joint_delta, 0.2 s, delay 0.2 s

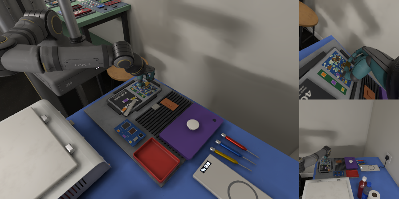R joints 54 83 84 114 -65 50 -37, 420 165 29, 0 0 -100, 5 100 0, 9, tips 14 24 91, 16 53 92, 6 38 53. Torso joints 473. Base. Camera 807 -229 501, -48 51 -71, 75 67 -3

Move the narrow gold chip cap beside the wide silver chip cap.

R490511512445522534458491t501512493i502487493m500500500 B500500500
